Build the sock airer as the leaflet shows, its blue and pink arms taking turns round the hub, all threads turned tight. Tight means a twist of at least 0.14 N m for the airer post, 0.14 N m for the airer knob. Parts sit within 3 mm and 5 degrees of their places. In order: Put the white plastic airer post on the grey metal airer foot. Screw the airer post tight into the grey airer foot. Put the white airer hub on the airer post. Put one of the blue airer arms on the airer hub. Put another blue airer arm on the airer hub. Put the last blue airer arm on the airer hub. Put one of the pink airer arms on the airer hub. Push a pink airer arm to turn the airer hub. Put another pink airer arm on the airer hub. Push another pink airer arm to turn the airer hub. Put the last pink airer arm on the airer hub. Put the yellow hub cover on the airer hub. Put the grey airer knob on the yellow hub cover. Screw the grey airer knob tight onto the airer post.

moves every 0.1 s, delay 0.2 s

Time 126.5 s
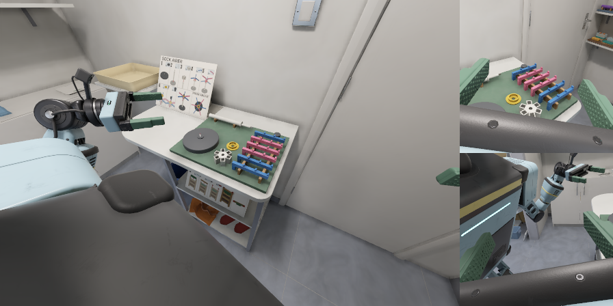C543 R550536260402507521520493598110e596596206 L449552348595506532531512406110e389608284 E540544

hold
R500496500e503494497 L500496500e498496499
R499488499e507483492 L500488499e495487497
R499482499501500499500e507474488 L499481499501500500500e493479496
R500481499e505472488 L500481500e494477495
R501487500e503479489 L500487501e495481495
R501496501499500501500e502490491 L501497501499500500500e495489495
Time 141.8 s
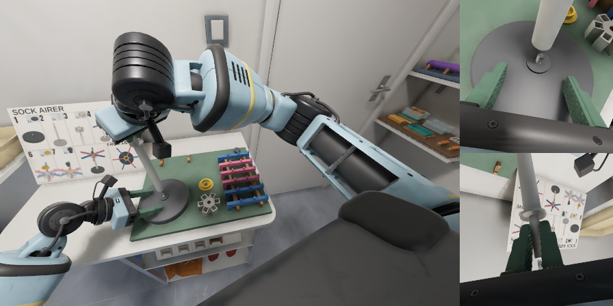C542 R437558324443573537445500416011e535547327 L436618319561557555567500425070e390607215 E474543

R500501500
R500503499
R500505498500500499500
R499505499
R499505499
R500505499
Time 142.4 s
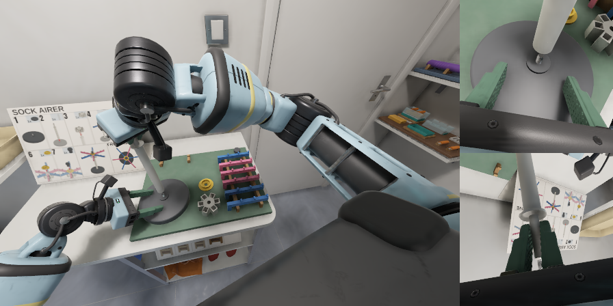C542 R437560323443573537445500416011e535548327 L436618319561557555567500425070e390607215 E474543

R500505499
R500504500
R500504500
R500504500
R500504500
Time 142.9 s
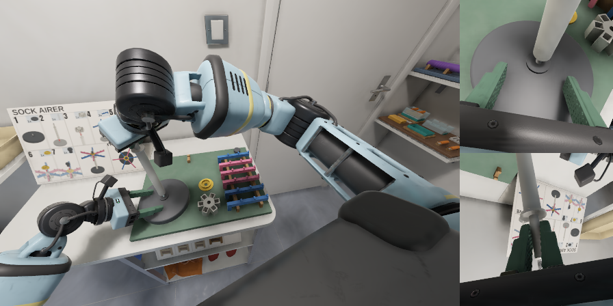C542 R436562323443573537445500416011e535549327 L436618319561557555567500425070e390607215 E474543

R500504500
R500505500
R500504500
R500503500
R500503500
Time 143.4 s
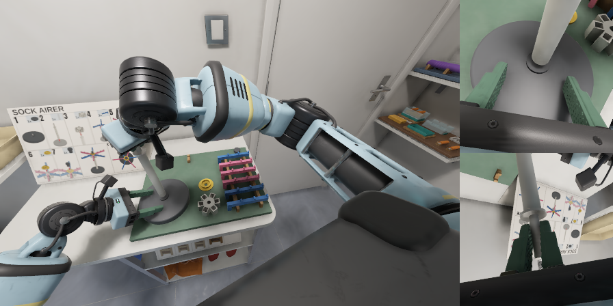C542 R436565323443573537445500416011e536551327 L436618319561557555567500425070e390607215 E474543

R500503500
hold
hold
R499502500500500500534
hold
hold
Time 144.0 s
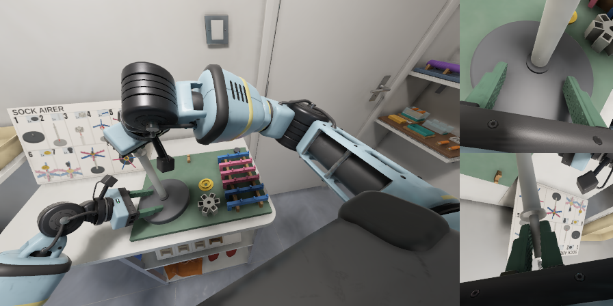C542 R436566323443573537445500416011e536551327 L436618319561557555567500425070e390607215 E474543

hold
hold
hold
R500500501499500498500
R501501501497500495500 L500503500
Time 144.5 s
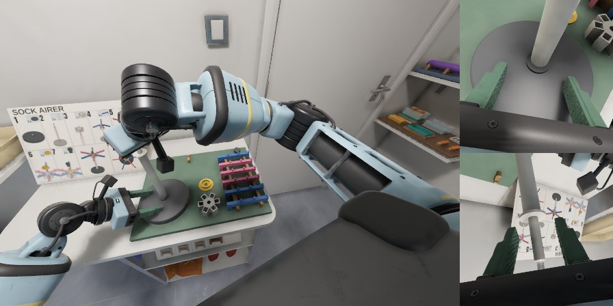C542 R436566322443573537445500416045e536551327 L436618319561557555567500425070e390607215 E474543

R501503500495500492500
R501504499493500489500
R501505500491500487500
R501505500490500486500
R501505499490500485500
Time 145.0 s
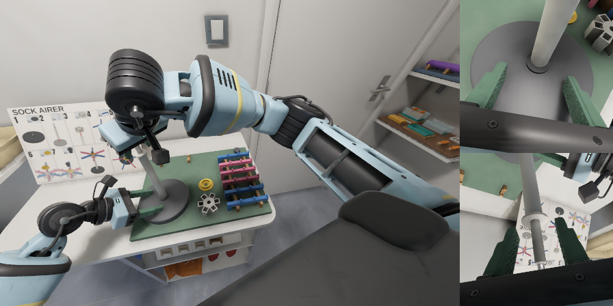C542 R437567323457585529445500416045e530547325 L436618319561557555567500425070e390607215 E474543

R501504499490500485500
R501505500490500485500
R502505500490500485500e480486490
R502504499491500486500e483482490
R501503499492500487500e482482488
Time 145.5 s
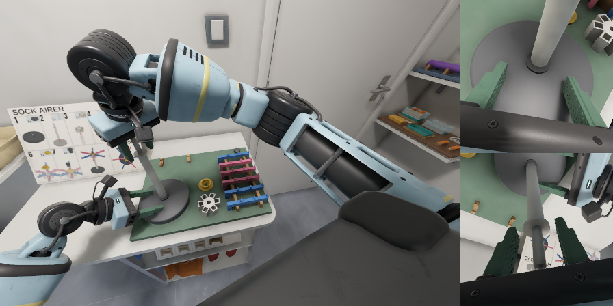C542 R438570322483598511445500416045e520541321 L436618319561557555567500425070e390607215 E474543

R501502500493500490500e485485490
R501501500495500493500
R501502500497500496500
hold
hold
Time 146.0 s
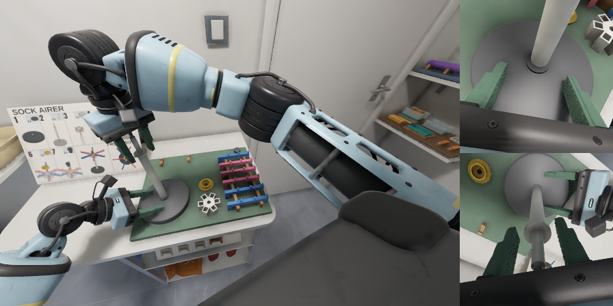C542 R438571322500600500445500416045e513535316 L436617319561557555567500425070e390607215 E474543

R498502501501500500494
R497503502501500499480
L500504500
R499501501500501500500
hold
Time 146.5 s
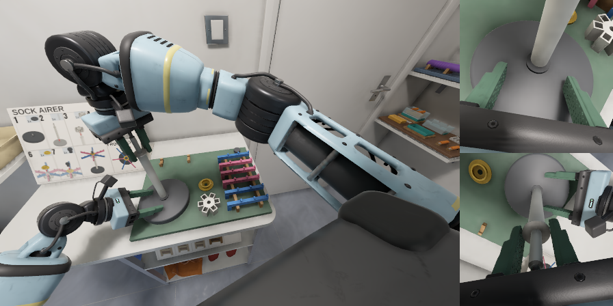C542 R438572322501600500445501416031e512535315 L436618319561557555567500425070e390607215 E474543

R499501501500501500493e503497500
R499501501500507501504e504493501
R499502501500517501500e504491501
R499502501500532500500
R499502501500545500500
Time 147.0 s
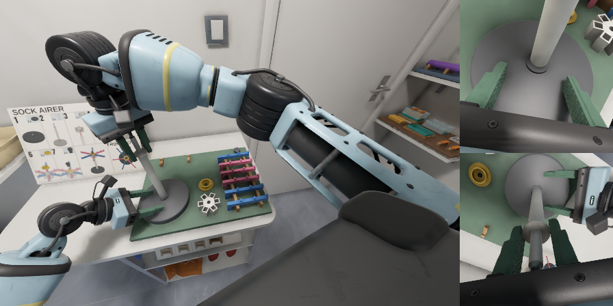C542 R438571322500600500435500424031e512532316 L436617319561557555567500425070e390607215 E474543

R499502501500551500500 L499504500
R499502501500553501500
R499501501500553501500
R499501501500553501500
R499501501500552501500
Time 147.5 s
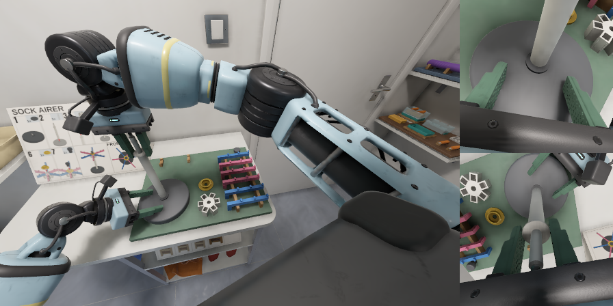C542 R438571322501600500400501506031e513531315 L436617319561557555567500425070e390607215 E474543

R499501501500552501500
R498501501501552501500
R498501501501552501500
R499501501501553501500
R499501502501553501500
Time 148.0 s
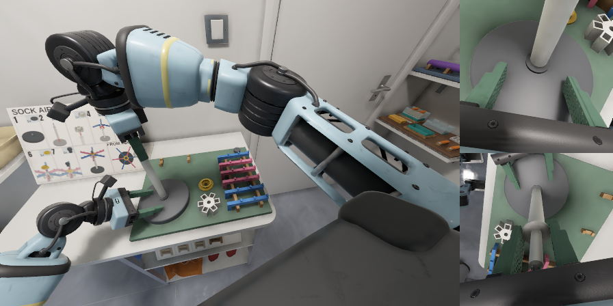C542 R438571322501600499450501586031e512530315 L436617319561557555567500425070e390607215 E474543

R498501502501552500500
R498501501501552500500
R498501502501552500500
R499501502501552500500
R499501502501553500500
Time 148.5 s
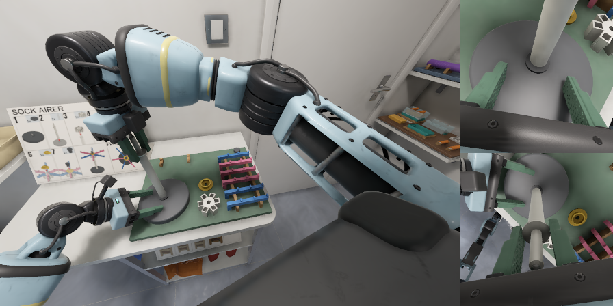C542 R438571322501600499544501590031e513530315 L436617319561557555567500425070e390607215 E474543

R498501502501553500500
R498501502501552500500
R499501502501552500500
R499501502501552500500e501494499
R499501502501552500500
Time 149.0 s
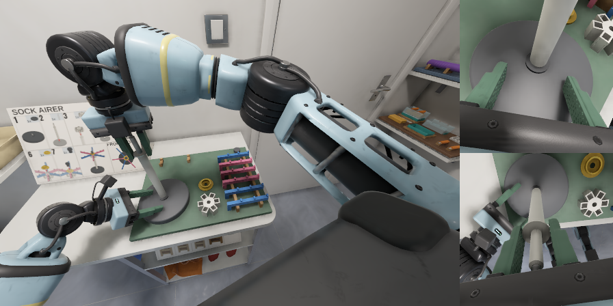C542 R438571322500600499599500512031e513528315 L436617319561557555567500425070e390607215 E474543

R499501502501553500500
R499501502500553500500
R499500502500552500500
R499500502501549500500
R499501502501538500500
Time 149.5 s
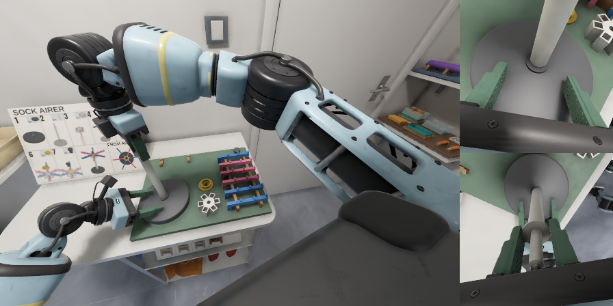C542 R438572322501600500558499418031e513527315 L435618319561557555567500425070e390608215 E474543

R499501502501525501500
R499501502500512501500
hold
hold
R499501501500500500500
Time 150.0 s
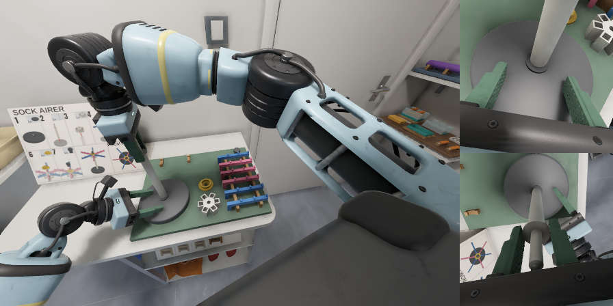C542 R438572322500600500529499404031e513526315 L435618319561557555567500425070e390608215 E474543

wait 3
R499501501500492500510
R499501501501481500508
R499501501500465500500
R500500501500452500500 L500505500
R500500501500446500500
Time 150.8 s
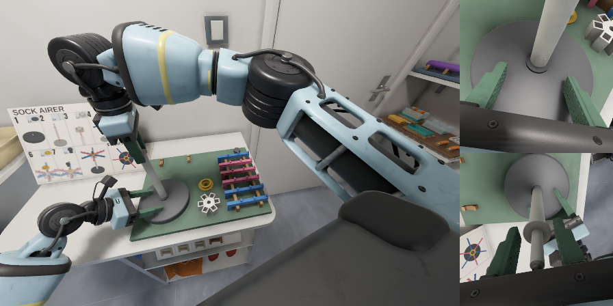C542 R437572322500600500547500412039e513526315 L435618319561557555567500425070e390607215 E474543

R500500500500445499500
R500501500500445499500
R500501500500445500500
R500500501500445500500
R500500501500445500500
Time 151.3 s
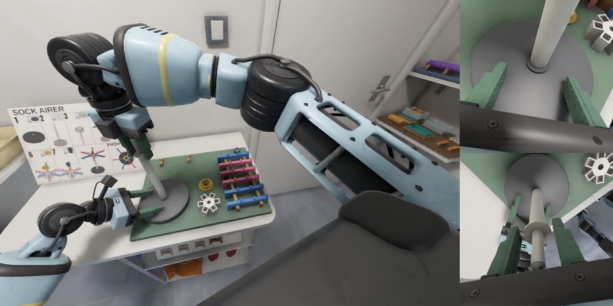C542 R438572322500600500600500493039e513529315 L435618319562556555567500425070e390608215 E474543

R499500500500445500500
R500500500500444500500
R500500500500444499500
R500501501500445499500
R499501501500445500500
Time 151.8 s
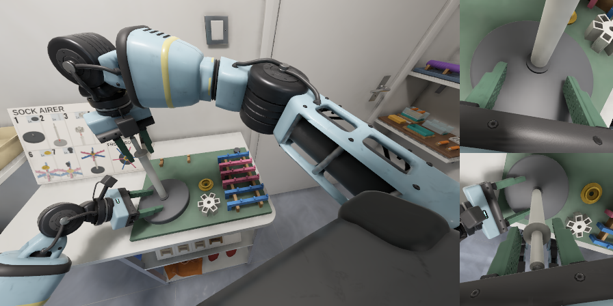C542 R438572322500600500556500583039e513530315 L435618319562556555567500425070e390608215 E474543

R499500501500445500500
R500500500500445500500
R500500500500445500500
R500501501500445500500
R500501501500445499500
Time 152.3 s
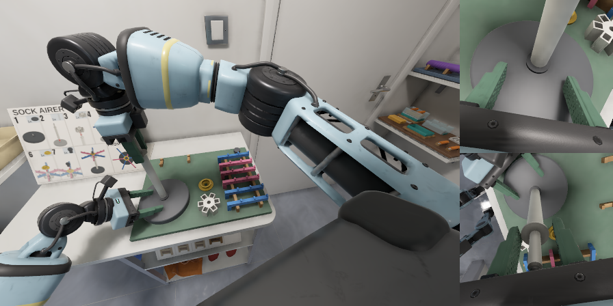C542 R437572322500600500448500585039e513531316 L435618319562556555567500425070e390608215 E474543

R500501500500445499500
R499500500500445500500
R500500501500444500500
R500500501500445499500
R500500500500445499500
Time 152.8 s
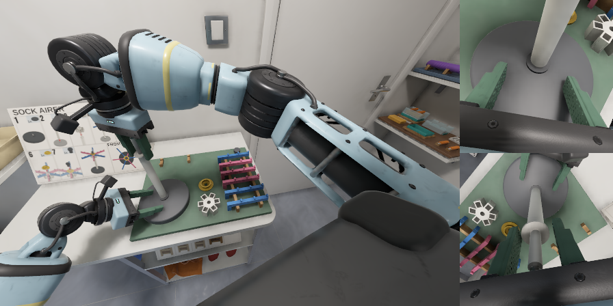C542 R437572322500600500400500508039e513532316 L435618319562556555567500425070e390608215 E474543

R499500500500445500500
R500501501500445500500
R500501501500447499500
R500500500500460499500
R499500500500476500483
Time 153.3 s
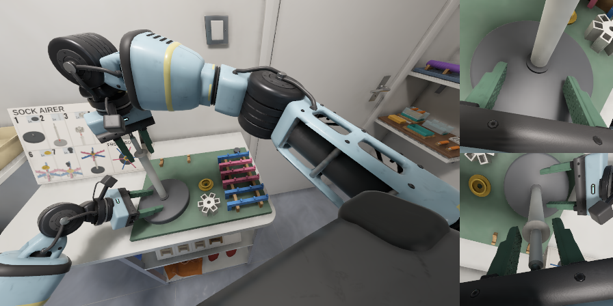C542 R438572323500600500442500418039e513533316 L435618319562556555567500425070e390608215 E474543

R499501501500496500500
R500501501500514500500
R500501501500532500500
R500501501500545500500
R500501501500550500500
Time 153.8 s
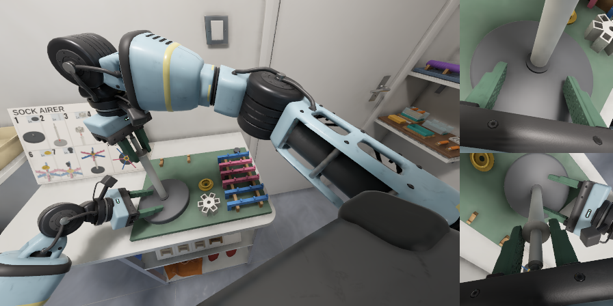C542 R437572322500600500454500411031e512533316 L435618319562556555567500425070e390608215 E474543

R500501501500551500500
R499501500500552501500
R499501500500552501500
R499501501500551501500
R499501501500551501500
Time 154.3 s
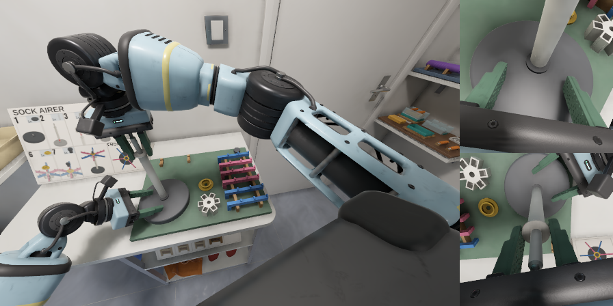C542 R438572322501600500401501486031e512532315 L435618319562556555567500425070e390608215 E474543

R499501500500552501500 L500505500
R499501501501552501500
R498501501501551501500
R498501501501552501500
R498501501501552501500
